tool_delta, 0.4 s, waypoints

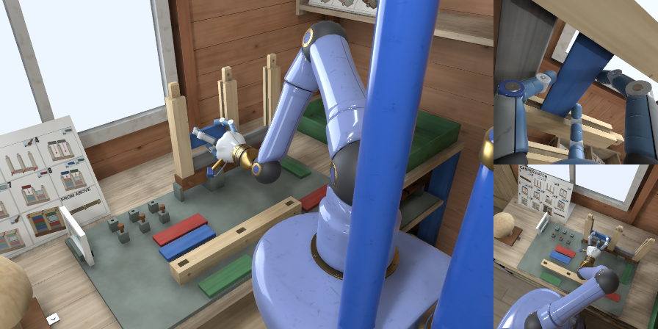R -128 547 1060, -63 -1 78, 1 -100 0, 63, tips 0 -38 147, 35 21 147, -34 21 147. Base. Camera 1519, -2 53 85, 100 3 0

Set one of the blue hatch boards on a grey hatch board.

R500498494500500500506t500498500i503502500m496502500 B500500500
